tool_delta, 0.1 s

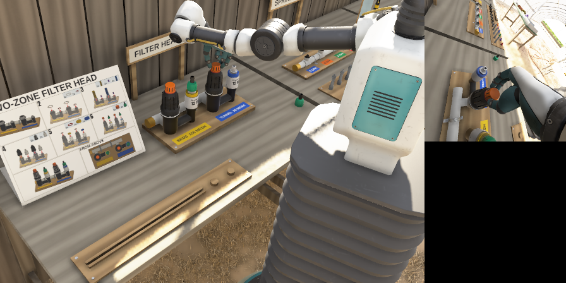R 62 774 1338, 1 100 0, 96 -1 26, 26, tips 14 26 124, 24 65 125, 7 68 126, -10 43 56, -22 42 50. Base. Camera 987, 4 65 76, 100 -6 0

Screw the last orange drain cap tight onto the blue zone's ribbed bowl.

R500501500500500500485t505525492i498490497m499488496r500500500l501499501 B500500500
